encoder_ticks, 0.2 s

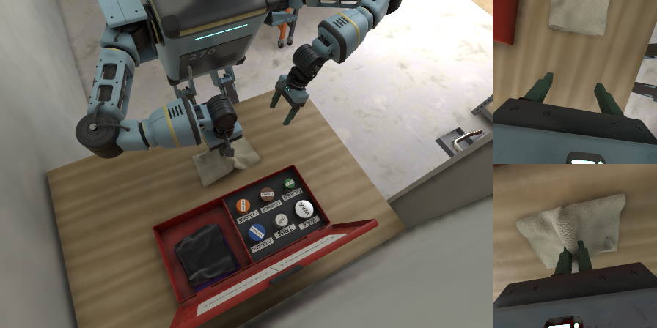R joints 106 34 -86 119 -99 93 82, 415 -112 885, 1 0 -100, 4 -100 0, 12. L joints 140 46 -120 135 89 -50 -4, 377 121 920, 8 -34 -94, -100 -3 -7, 80. Torso joints 403. Base. Camera 838 -279 1690, -38 24 -89, 44 90 5
3259,2436,1069,3400,918,3102,2978,12,3640,2576,685,3580,3064,1478,2007,80,403,0,0,2048

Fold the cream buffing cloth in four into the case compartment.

3267,2437,1077,3404,930,3109,2981,7,3640,2576,685,3581,3063,1478,2007,80,403,0,0,2048
